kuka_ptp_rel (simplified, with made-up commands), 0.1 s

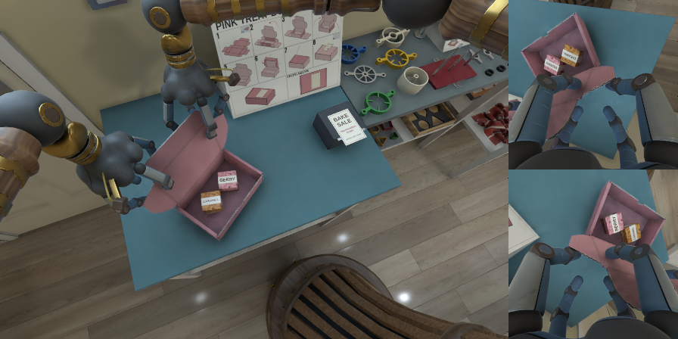R joints 17 79 -95 59 96 -85 -37, 778 -41 172, -22 11 -97, 19 98 7, 68, tips 0 -44 179, 44 0 179, 0 44 178, -44 0 179. L joints 35 82 -101 78 100 -77 -17, 740 156 171, -18 -19 -97, -53 85 -7, 68, tips 0 44 179, 44 0 179, 0 -43 179, -43 0 179. Torso joints 456. Base. Camera 422 131 763, 25 -28 -93, -71 -71 2

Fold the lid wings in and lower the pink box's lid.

R: PTP_REL {A1 0.47, A2 -0.10, A3 0.14, A4 0.79, A5 -0.16, A6 0.06, A7 5.64}
R: GRIP(68.3)
L: PTP_REL {A1 0.24, A2 0.02, A3 0.01, A4 0.54, A5 -0.11, A6 0.12, A7 5.77}
L: GRIP(67.8)
